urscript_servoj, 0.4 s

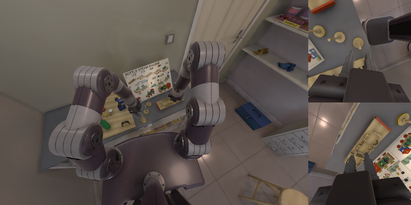R joints 9 24 18 123 -27 2 -132, 407 -245 169, 23 -5 -97, 50 86 7, 24. L joints -19 19 41 99 31 27 -118, 355 31 146, -11 -21 -97, -94 34 3, 28. Torso joints 796. Base. Camera 7 -14 837, 51 -10 -85, -19 -98 0
servoj([0.1492, 0.4155, 0.3210, 2.1436, -0.4626, 0.0314, -2.2953]) # right
rq_move(191) # right
servoj([-0.3338, 0.3256, 0.7088, 1.7253, 0.5339, 0.4771, -2.0646]) # left
rq_move(179) # left
set_torso([0.796])
set_base([0.000, 0.000, 0.0000])

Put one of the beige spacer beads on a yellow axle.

servoj([0.3259, 0.5569, 0.3418, 2.0145, -0.8415, -0.1801, -2.5828]) # right
servoj([-0.1857, 0.4098, 0.6429, 1.7458, 0.4342, 0.4398, -1.6370]) # left
rq_move(155) # left
set_base([0.000, 0.000, -0.0002])
